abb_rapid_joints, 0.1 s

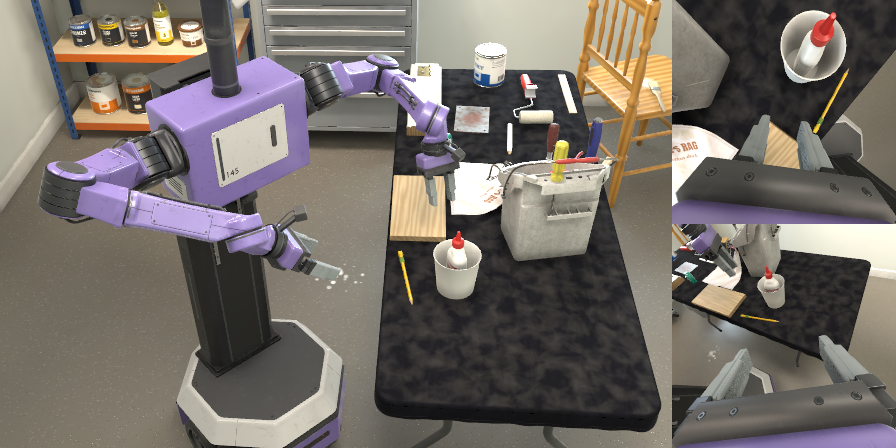R joints 134 51 42 123 -27 -28 137, 452 -57 1027, 16 74 -65, 98 -21 0, 94. L joints 131 118 47 136 -79 -98 -143, 370 388 915, 28 -7 -96, -29 -96 -1, 40. Torso joints 749. Camera 1484 -793 2139, -62 47 -63, 63 78 -4
T_ROB_R: MoveAbsJ [133.9,50.9,41.7,123.3,-26.7,-28.5,136.8], vmax, fine, tool0;
T_ROB_R: g_MoveTo 93.8;
T_ROB_L: MoveAbsJ [130.6,117.6,46.7,136.0,-79.5,-97.9,-143.0], vmax, fine, tool0;
T_ROB_L: g_MoveTo 39.8;
Set_torso [749.0];

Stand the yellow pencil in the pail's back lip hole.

T_ROB_R: MoveAbsJ [133.7,50.9,41.7,123.2,-26.7,-28.4,136.7], vmax, fine, tool0;
T_ROB_R: g_MoveTo 94.0;
T_ROB_L: MoveAbsJ [131.1,113.0,35.4,138.6,-85.7,-92.8,-144.2], vmax, fine, tool0;
